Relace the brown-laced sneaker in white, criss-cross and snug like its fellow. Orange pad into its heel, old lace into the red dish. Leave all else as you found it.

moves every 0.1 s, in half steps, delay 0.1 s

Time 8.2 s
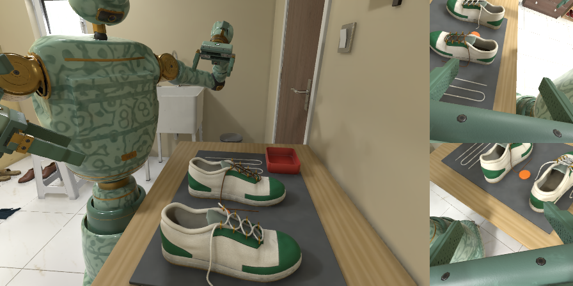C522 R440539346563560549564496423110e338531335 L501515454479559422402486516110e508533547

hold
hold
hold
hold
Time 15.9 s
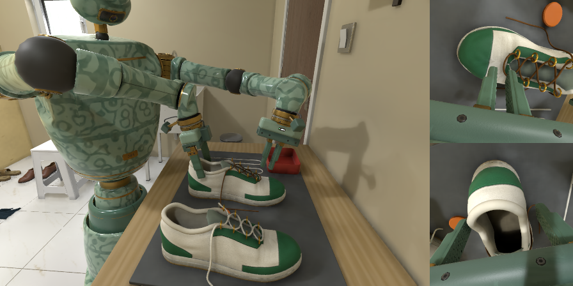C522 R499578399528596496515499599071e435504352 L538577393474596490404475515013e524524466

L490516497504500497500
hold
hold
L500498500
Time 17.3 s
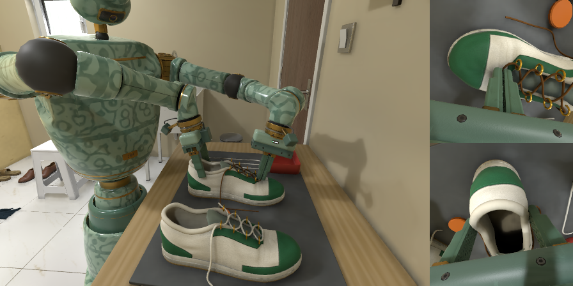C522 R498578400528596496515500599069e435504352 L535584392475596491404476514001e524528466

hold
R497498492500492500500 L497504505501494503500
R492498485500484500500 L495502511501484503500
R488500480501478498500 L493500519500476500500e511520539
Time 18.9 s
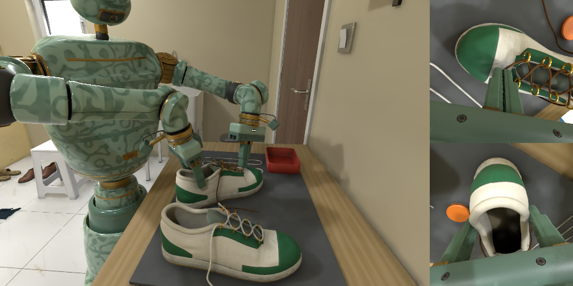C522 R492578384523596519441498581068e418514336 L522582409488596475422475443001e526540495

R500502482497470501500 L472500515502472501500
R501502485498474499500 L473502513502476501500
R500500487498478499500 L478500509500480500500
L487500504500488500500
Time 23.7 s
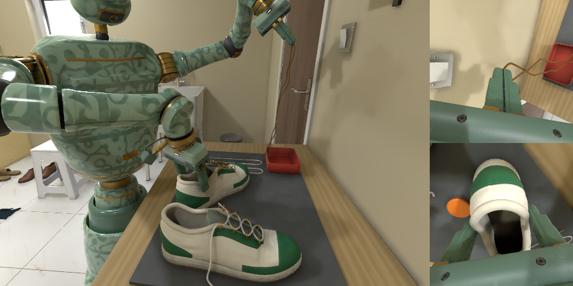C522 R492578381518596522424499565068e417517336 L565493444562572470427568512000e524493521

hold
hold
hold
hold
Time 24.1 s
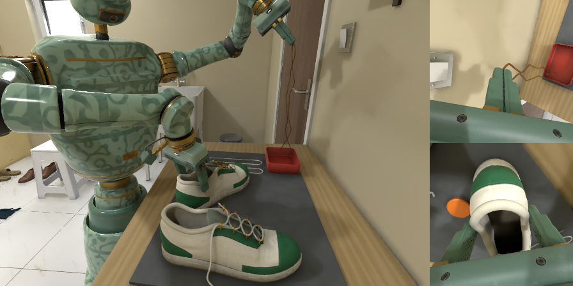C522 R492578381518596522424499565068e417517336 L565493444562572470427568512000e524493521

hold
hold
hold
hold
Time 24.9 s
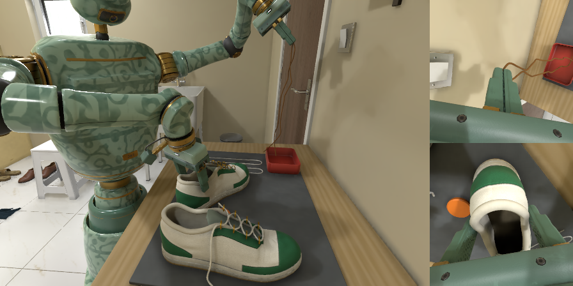C522 R492578381518596522424499565068e417517336 L565493444562572470427568512000e524493521

hold
hold
hold
hold
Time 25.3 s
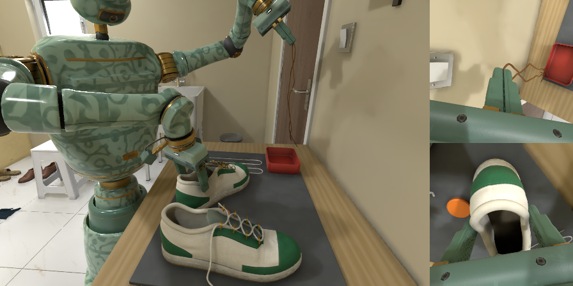C522 R492578381518596522424499565068e417517336 L565493444562572470427568512000e524493521

hold
hold
hold
hold
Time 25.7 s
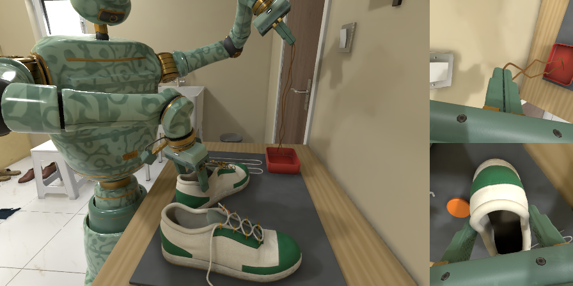C522 R492578381518596522424499565068e417517336 L565493444562572470427568512000e524493521

hold
hold
hold
hold
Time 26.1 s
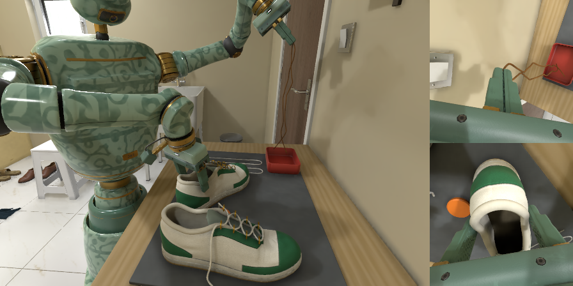C522 R492578381518596522424499565068e417517336 L565493444562572470427568512000e524493521

hold
hold
hold
hold
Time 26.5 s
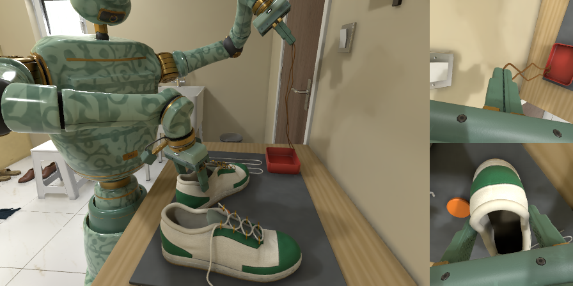C522 R492578381518596522424499565068e417517336 L565493444562572470427568512000e524493521

hold
hold
hold
hold
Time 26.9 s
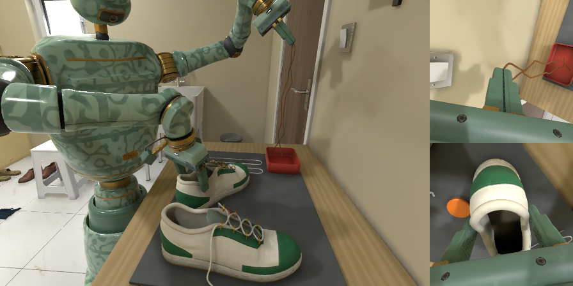C522 R492578381518596522424499565068e417517336 L565493444562572470427568512000e524493521

hold
hold
hold
hold
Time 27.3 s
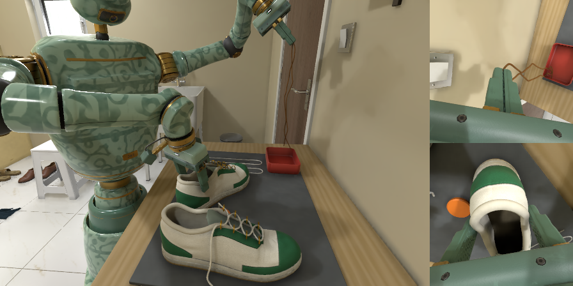C522 R492578381518596522424499565068e417517336 L565493444562572470427568512000e524493521

hold
hold
hold
hold
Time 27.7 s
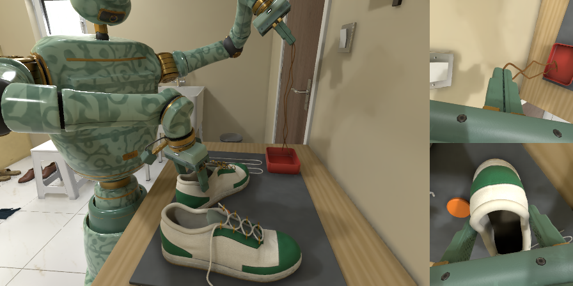C522 R492578381518596522424499565068e417517336 L565493444562572470427568512000e524493521

hold
hold
hold
hold
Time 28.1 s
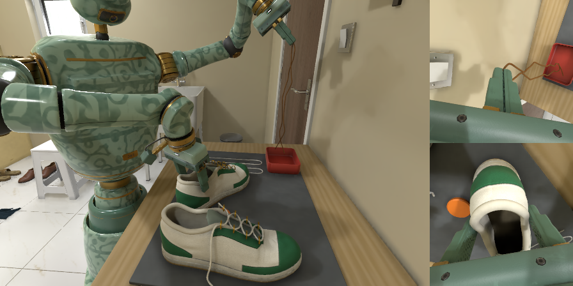C522 R492578381518596522424499565068e417517336 L565493444562572470427568512000e524493521

hold
hold
hold
hold
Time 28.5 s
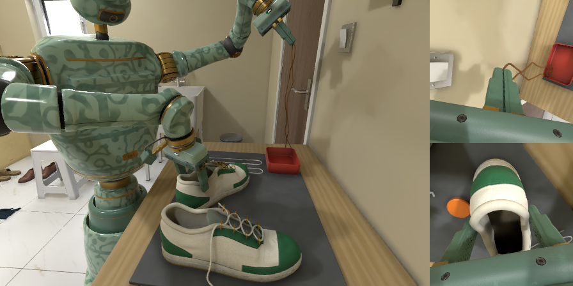C522 R492578381518596522424499565068e417517336 L565493444562572470427568512000e524493521

hold
hold
hold
hold
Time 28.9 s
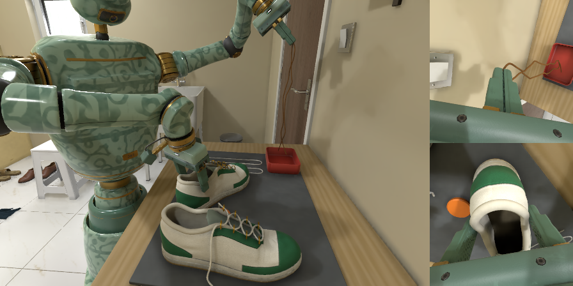C522 R492578381518596522424499565068e417517336 L565493444562572470427568512000e524493521

hold
hold
hold
hold
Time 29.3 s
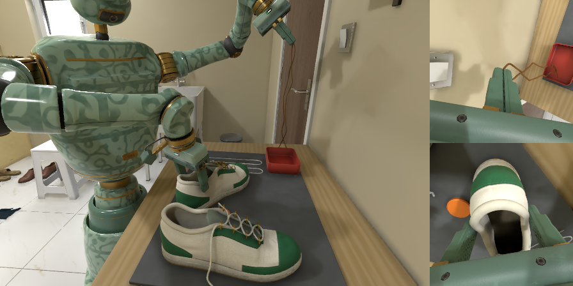C522 R492578381518596522424499565068e417517336 L565493444562572470427568512000e524493521

hold
hold
hold
hold
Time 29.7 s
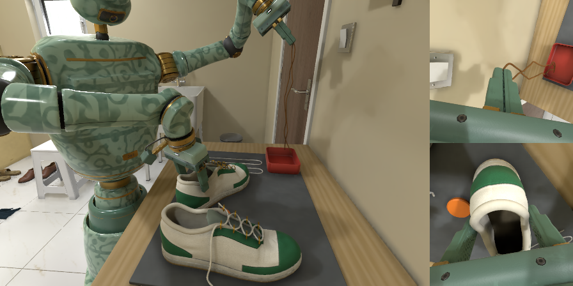C522 R492578381518596522424499565068e417517336 L565493444562572470427568512000e524493521

hold
hold
hold
hold
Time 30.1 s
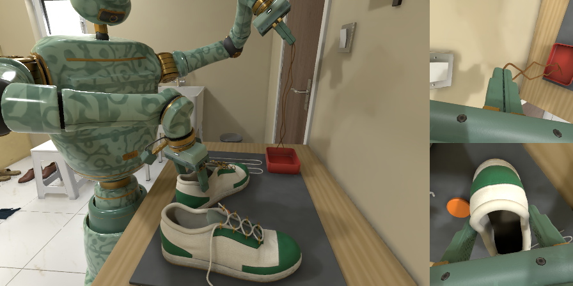C522 R492578381518596522424499565068e417517336 L565493444562572470427568512000e524493521

hold
hold
hold
hold
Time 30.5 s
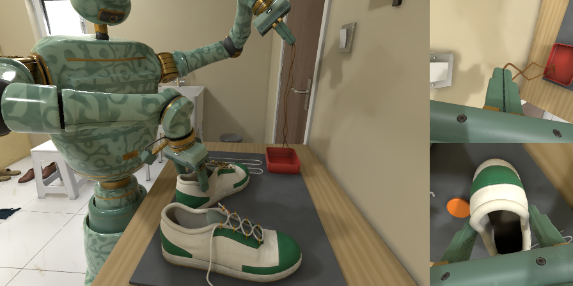C522 R492578381518596522424499565068e417517336 L565493444562572470427568512000e524493521

hold
hold
hold
hold
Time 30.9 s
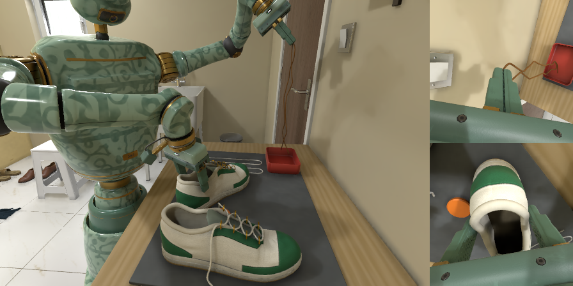C522 R492578381518596522424499565068e417517336 L565493444562572470427568512000e524493521

hold
hold
R498500499500500500515 L507528504503500504500
R498500499500500500532 L513558509504498506500
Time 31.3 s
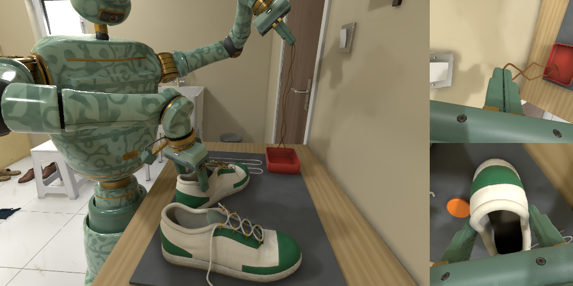C522 R492578381518596522424499565068e417517336 L565493444562572470427568512000e524493522

L513574518505498507500
R500492500 L509574527505498507500
R494468495 L501570530504498509500
R488442489 L496572525506498510500
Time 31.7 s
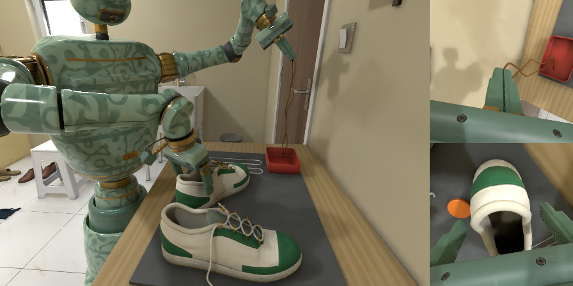C522 R492577380518596522424499565100e417515336 L568508448559577474423563513000e523500527

R484434487498498499500 L489572512507498513500
R482442486497496496484 L483576502508498515500
R478456491495488488500 L484576492505498516500
R473466495492478480483 L483574485504498513500
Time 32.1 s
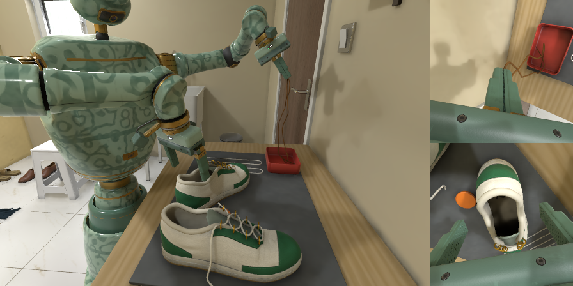C522 R489565377520596521423502564084e411509333 L566524450551583478418555515000e523505529

R469476500492474476500 L485570477503500513500
R468482501490474475486 L488570471501500512500
R470484502490474475500 L491570469501498512500
R470482502490474475486 L492570467501498512500
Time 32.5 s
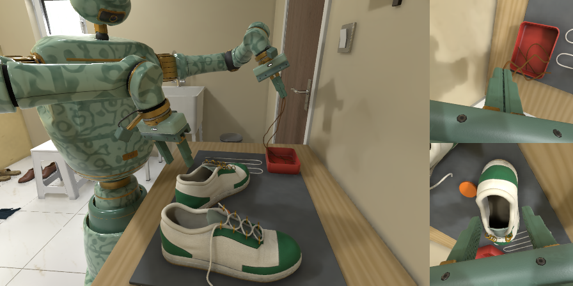C522 R483560377533593519415520548055e401510328 L563539445544588480413547515000e525509525

R468482501490474475500 L497570467501500512500
R467482503491474478485 L500568469501500512500
R469482504491472478500 L503570472
R469482504490472475485 L507572479
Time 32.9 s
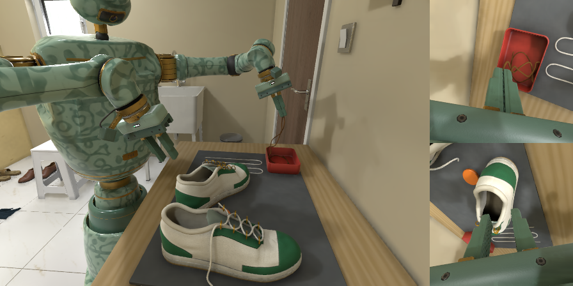C522 R476556377545587520412538529026e389513325 L562554438536591481409539515000e527514519

R467482503490474475500 L512574486500500500500
R469482504491476478500 L514574494
R480488503494484486500 L515572506503498504500
L512572515504498506500
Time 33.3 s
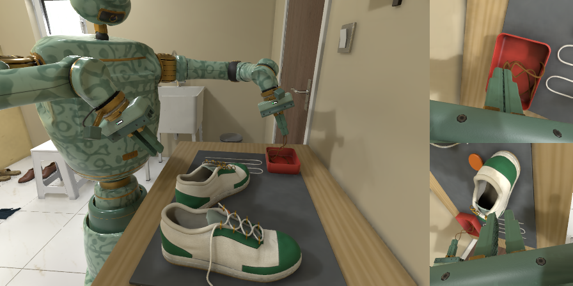C522 R470553378555580524417554511011e379516324 L565570436535592481409538515000e528521517

L510572523505500507500
L508570529506500505500
L504566527
L500560522502500501516
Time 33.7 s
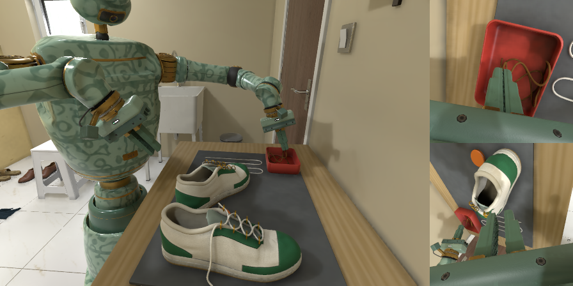C522 R470553378556579524417555509011e379516324 L567585440531594485407533515000e527526518

L499540515
L499516506
L499502502
hold
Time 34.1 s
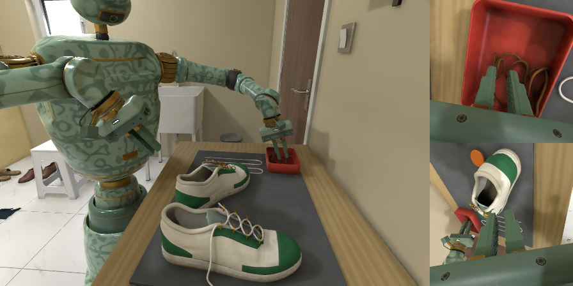C522 R470553378556579524417555510011e379516324 L567592443531594485407533516016e526528519

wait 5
L499498502
hold
hold
hold
L500466500
L497434501
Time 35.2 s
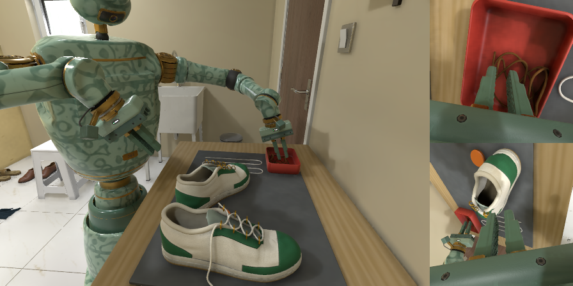C522 R470553378556580524417555510011e379516324 L567592443531594486407533516016e526527519

L491422500
L481434497502502501500
L461458493505522503500
L438484489510542503500
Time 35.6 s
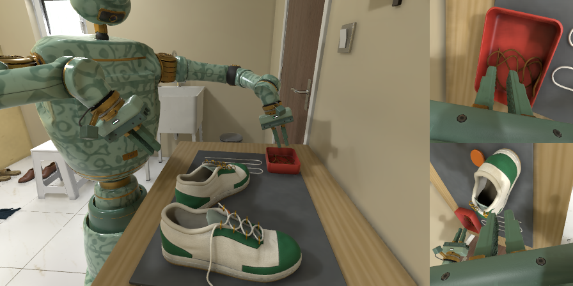C522 R470553378556579524417555510011e379516324 L564577442531594486407533518016e526521521

L419506487514554503500
L407516484516558504497
L403520484515560506500
L400522485515560506500
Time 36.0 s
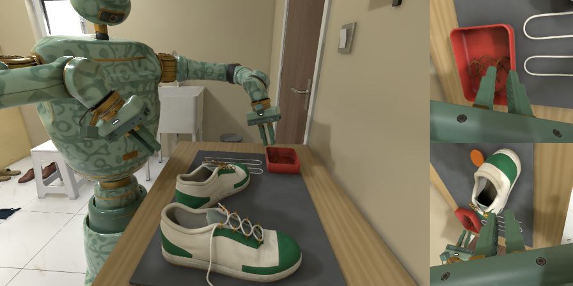C522 R470553378556580524417555510011e379516324 L547579440522596485421527555013e526521520

L402522485515560506500
L402522485515560506500
L402522485515560506500
L402520485515558506500
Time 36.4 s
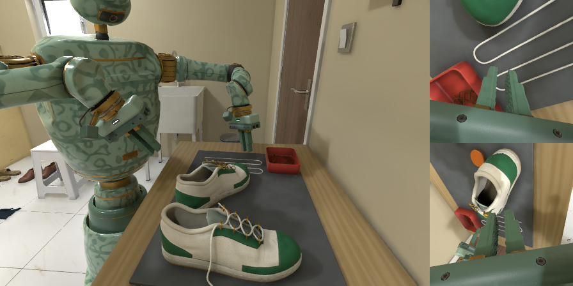C522 R470553378556580524417555510011e379516324 L529583437514598487447518583013e528522517

L402520485515558506500
L404520486515558506500
L403520488515560506500
L407518488515556506500
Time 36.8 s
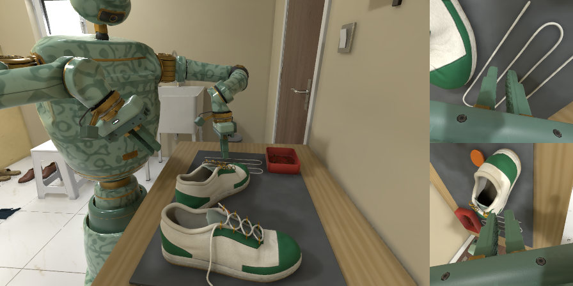C522 R470553378556580524417555510011e379516324 L507588434506600495491506599013e530523503

L441512492510536503500
L477504497
hold
hold
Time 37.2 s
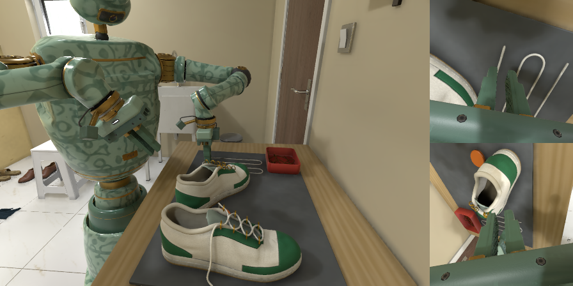C522 R470553378556580524417555510011e379516324 L496590433504600500513500599013e530524496

L504516497500502500500
L505532494500506500500
L506538496500508500500
L504530497
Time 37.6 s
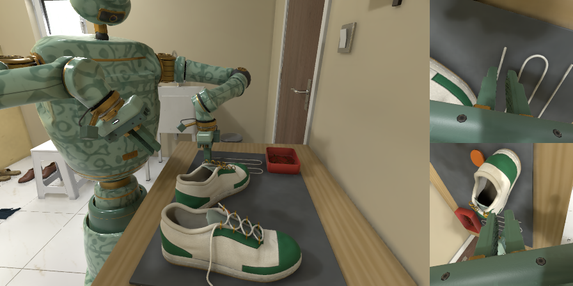C522 R469553378556579524417555510011e379516324 L497593432503600500515500599013e530525495

L501524498
L501518498
L500510500
L499508502500502500487
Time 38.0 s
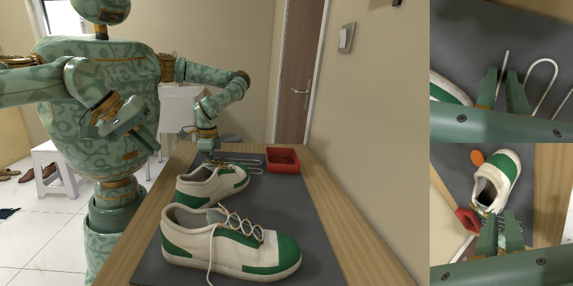C522 R469553378556579524417555510011e379516324 L498598432503600500517500599014e530528495

hold
L500508500
hold
hold
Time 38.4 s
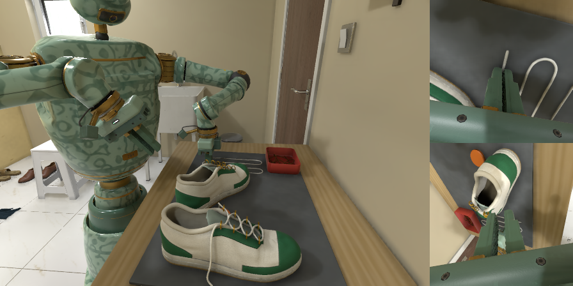C522 R469553378556579524417555510011e379516324 L498598432503600500518500598002e530528495

hold
R511506513496502498500 L500472500
R525512526493504496500 L500436500
R533514537488508496500 L500418500
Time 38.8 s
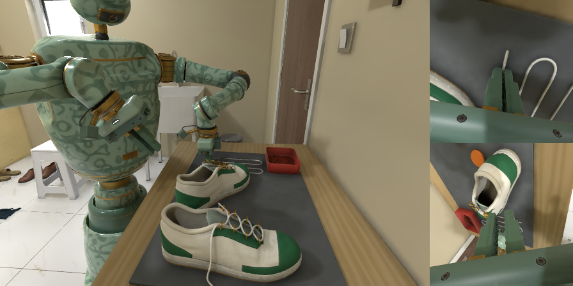C522 R470553379556579523417556510011e380516324 L498596432503600500518500598002e530527495

R534514540487508495500 L501424503500496500500
R536516543485508494500 L509436500497480501500
R538520544485510494500 L518446496493460501500
R540520545486510493500 L530460495489438499500
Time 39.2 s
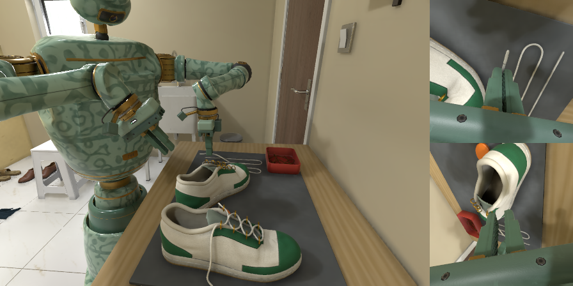C522 R478557388560579512420559509011e400517328 L499580431503600498508501600002e531518498

R542520549484510492500 L540466496487422498500
R541520551483508494500 L548476493487414498500
R543522551483508494500 L553484489487414498500
R545524552483508494500 L553494485487416500500
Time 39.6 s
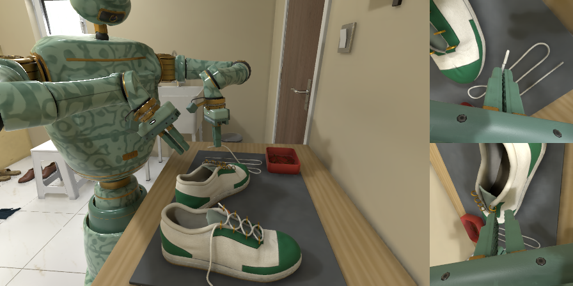C522 R487562399564577499423563507011e419518337 L508573430507599493454510588002e531518502

R544524554481510493500 L550504481487428500500
R546522555480510492500 L543516473493474510500
R548524556479508493500 L535526466499524520500
R548526556480508494500 L527532465501544521500
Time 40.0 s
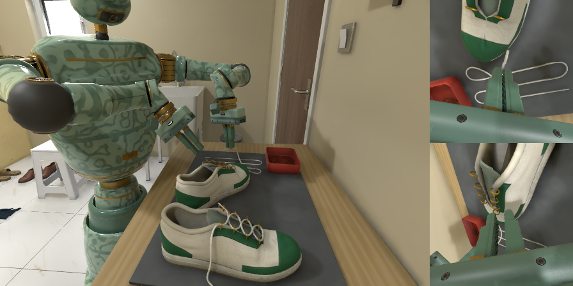C522 R496567410567573484427568503011e436519353 L518575425506599490427511567002e530522502

R549526559480508492500 L521534464500542518500
R549526559480508492500 L506530471501530512500
R546526555480506492500 L495526479500520504500
R529516535487504495500 L492514489500510500500
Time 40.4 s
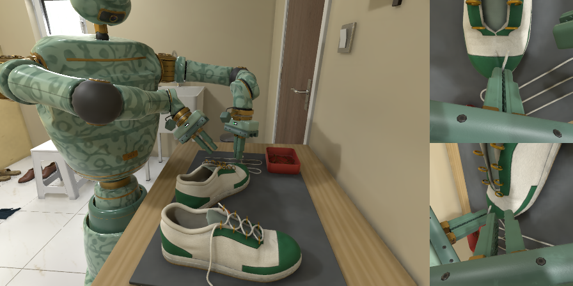C522 R506573421568567471430571498011e446522369 L521581419492599491445503583002e530524497

L495504497
hold
R496500498
hold
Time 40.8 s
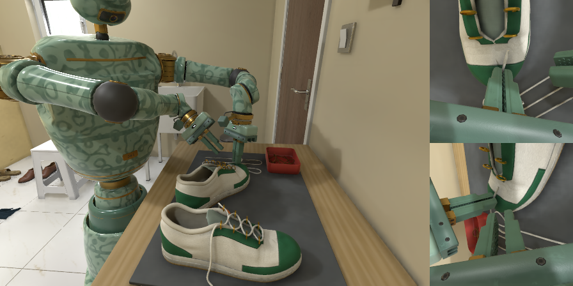C522 R509575425569563466431572495011e449524377 L520583417491599491449503586002e530525495

hold
hold
hold
hold
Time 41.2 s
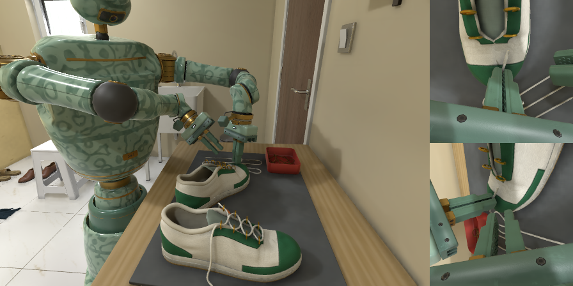C522 R509575425569564466431572495011e449524376 L520583418491599491449503586002e530525495

hold
R503500504473486509500 L494498495
R504500505449476516500 L490498493
R504498505458480512500e510492532 L492498494
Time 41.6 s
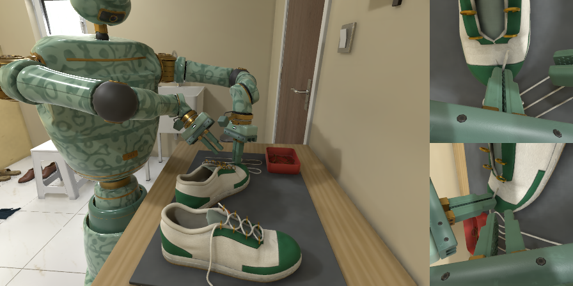C522 R509575425569563464430570488011e449523378 L520583417491599491449503586002e530525495

L496498498
hold
R498500499500500500500
hold
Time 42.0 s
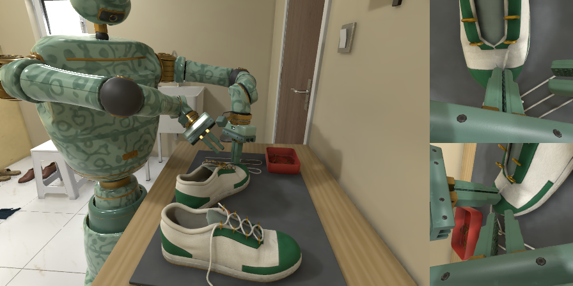C522 R510575426569559459428563469011e451522382 L519583416491599491449503586002e530525494

hold
hold
hold
R503498504480488512500e501518507 L495498497
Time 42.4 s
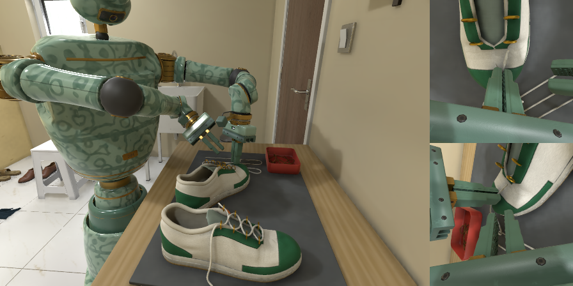C522 R510575426569559459428562469011e451522382 L519583416491599491449503586002e530525494

R508498506459476526500e500532513 L490498493
R512500506457468536500e501526516 L492498494
R512500506466470536500e503504513
R507500504479480523500
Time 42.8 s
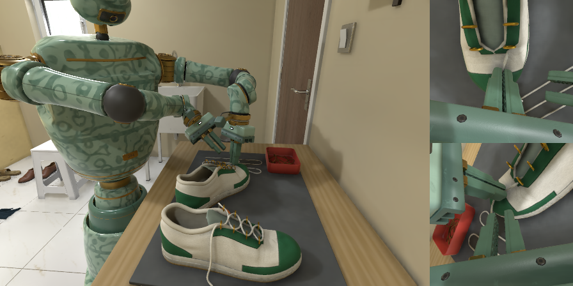C522 R512575427565562456426538445011e451526385 L518583415491599491449503586002e530525493

R502500501491492509500
R498500499499498502500
hold
R499498502
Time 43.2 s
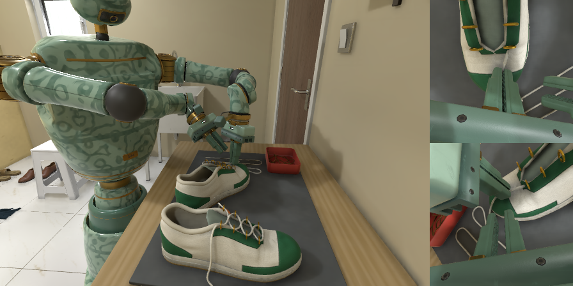C522 R512575427563563456427529438011e451526385 L518583415491599491449503586002e530525493

hold
R496496498504502497500 L497498501
R473482486520508483500 L496496500
R451466473537514467500 L493496496
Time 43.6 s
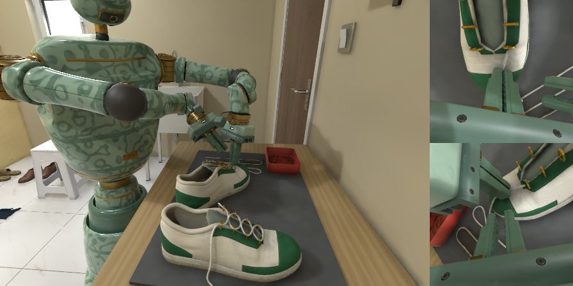C522 R512575427564563456427531439011e450525382 L518583415491599491449503586002e530525493

R446460465548518464500 L491496495
R455464465550516472500 L491498495500504500500
R466468469552512482500 L493498492499516497500
R473472473550508490500 L493498487498526495500
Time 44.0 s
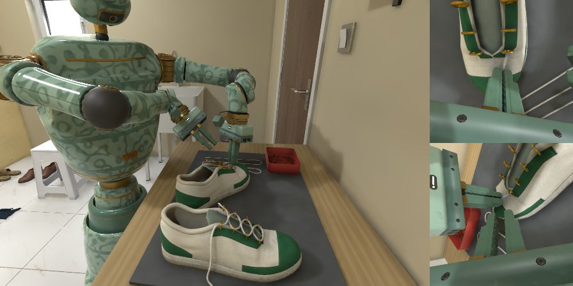C522 R503568421573561468431561460011e445526368 L516582415491599491449503586002e530525492

R485482481532506494500 L494498490498522495500
R495492493513502497500
hold
R499498502500500500500 L501498503
